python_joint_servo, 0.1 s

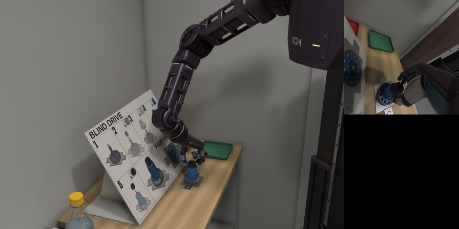R joints 40 56 -95 77 -93 72 22, 240 -348 72, 0 1 -100, -100 1 0, 33, tips 13 17 105, 20 62 105, 6 62 106, -8 34 56, -18 33 50. Torso joints 901. Base. Camera 728 666 674, -36 -86 -36, -92 39 -2
arm.servo_j([0.693, 0.981, -1.664, 1.350, -1.624, 1.256, 0.389])
arm.gripper.move(0.033)
arm.move_thumb(0.013, 0.017, 0.105)
arm.move_index(0.020, 0.062, 0.105)
arm.move_middle(0.006, 0.062, 0.106)
arm.move_ring(-0.008, 0.034, 0.056)
arm.move_little(-0.018, 0.033, 0.050)
torso.move(0.901)
base.move(0.000, 0.000, 0.000)

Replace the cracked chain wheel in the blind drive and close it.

arm.servo_j([0.849, 0.935, -1.939, 1.482, -1.842, 1.253, 0.295])
arm.move_index(0.020, 0.063, 0.105)
arm.move_middle(0.006, 0.062, 0.105)
arm.move_ring(-0.008, 0.034, 0.055)
arm.move_little(-0.017, 0.033, 0.050)
